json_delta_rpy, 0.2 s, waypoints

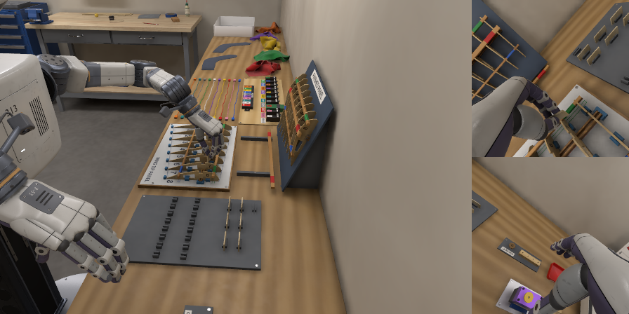R 450 -396 263, 0 -1 -100, 100 0 0, 96, tips 15 -12 123, 21 106 124, 4 106 125, -13 107 122, -28 104 102. L 549 194 81, 5 -2 -100, -95 30 -6, 0, tips 15 -40 124, 24 -53 126, 6 -54 125, -10 -42 56, -22 -41 51. Base. Camera 691 -707 646, -6 84 -54, 100 7 1

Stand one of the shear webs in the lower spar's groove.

{"right": {"position": {"x": -0.2, "y": -0.6, "z": -0.2}, "rotation": {"roll": -0.1, "pitch": 0.0, "yaw": 0.0}}, "left": {"position": {"x": -22.1, "y": 25.5, "z": -4.0}, "rotation": {"roll": -0.2, "pitch": 0.4, "yaw": -2.0}, "thumb": {"thumb_x": 1.1, "thumb_y": -13.4, "thumb_z": -5.3}, "index": {"index_x": -1.8, "index_y": 7.7, "index_z": -2.9}, "middle": {"middle_x": -0.5, "middle_y": 5.8, "middle_z": -2.8}, "ring": {"ring_x": -0.2, "ring_y": -0.2, "ring_z": -0.2}, "little": {"little_x": 0.4, "little_y": 0.0, "little_z": -0.1}}, "base": {"forward": 0.0, "left": 0.2, "turn_left": 0.0}}
